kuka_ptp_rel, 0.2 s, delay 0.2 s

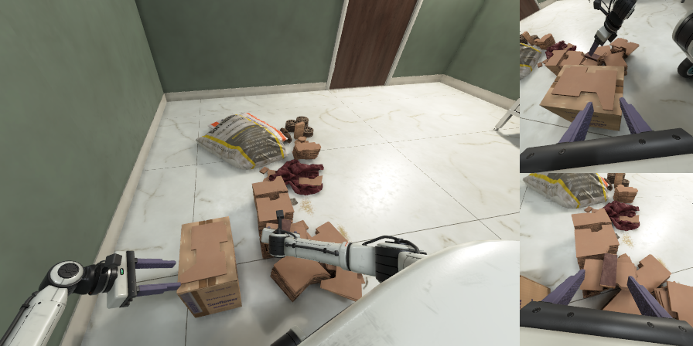R joints 21 28 -54 66 -9 -59 -82, 510 -359 226, 48 -43 -76, -67 -74 0, 100. L joints 32 14 -29 53 73 -74 90, 502 59 333, -4 -71 -71, -100 5 0, 62. Torso joints 14. Head -30 42. Camera 142 -42 990, 64 -37 -67, -50 -87 0

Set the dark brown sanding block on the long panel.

R: PTP_REL {A1 0.01, A2 -0.03, A3 0.05, A4 -0.15, A5 0.04, A6 0.02, A7 0.07}
L: PTP_REL {A1 0.07, A2 -0.10, A3 -0.03, A4 -0.10, A5 -0.05, A6 0.03, A7 0.04}
